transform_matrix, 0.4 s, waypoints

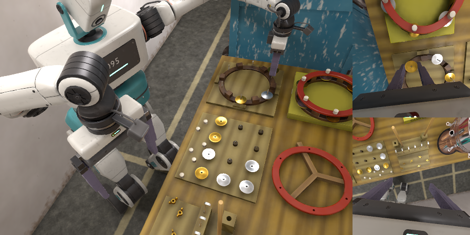R 470 -200 318, 0 0 -100, 0 -100 0, 128. L 421 532 73, 0 0 -100, 37 -93 0, 43. Base. Camera 782 -298 820, -50 41 -76, 72 69 -11
right matrix: 1.000 -0.001 0.000 0.470 -0.001 -1.000 0.001 -0.200 0.000 -0.001 -1.000 0.318; gripper: 0.128
left matrix: 0.929 0.370 -0.002 0.421 0.370 -0.929 -0.001 0.532 -0.002 0.000 -1.000 0.073; gripper: 0.043
base: 0.000 0.000 0.000

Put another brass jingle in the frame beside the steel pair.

left matrix: 0.928 0.373 -0.001 0.421 0.373 -0.928 -0.002 0.532 -0.002 0.001 -1.000 0.053; gripper: 0.040
